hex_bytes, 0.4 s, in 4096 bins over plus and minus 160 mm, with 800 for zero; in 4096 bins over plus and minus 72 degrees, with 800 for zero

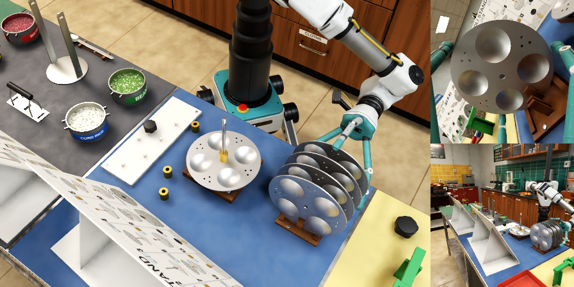R 233 787 534, -57 2 -82, 1 100 2, 175, tips 0 -97 199, 83 48 200, -84 48 199. Base. Camera 879, 0 79 62, 100 0 0

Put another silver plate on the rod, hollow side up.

8008008008008008000F080083E80A7957BF80186F7BC801800800800
